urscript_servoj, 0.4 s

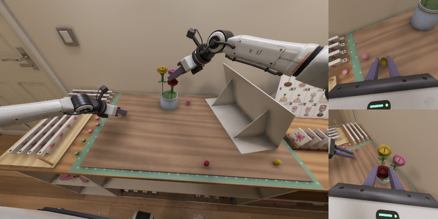R joints 101 16 -98 63 -72 46 -9, 679 43 250, 42 56 -71, 80 -60 0, 39. L joints 79 69 -99 104 -126 38 41, 579 333 50, 63 -13 -77, -20 -98 0, 28. Torso joints 307. Base. Camera 152 13 520, 71 11 -69, 15 -99 0
servoj([1.7620, 0.2784, -1.7033, 1.1028, -1.2605, 0.8064, -0.1571]) # right
rq_move(177) # right
servoj([1.3731, 1.2002, -1.7249, 1.8192, -2.1921, 0.6668, 0.7234]) # left
rq_move(199) # left
set_torso([0.307])
set_base([0.000, 0.000, 0.0000])

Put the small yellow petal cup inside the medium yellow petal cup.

servoj([1.8090, 0.4325, -1.7822, 1.3096, -1.3746, 0.7241, 0.0489]) # right
rq_move(161) # right
servoj([1.4871, 1.1934, -1.6474, 1.8631, -2.0487, 0.8332, 0.6527]) # left
rq_move(215) # left
set_base([0.000, 0.000, -0.0001])
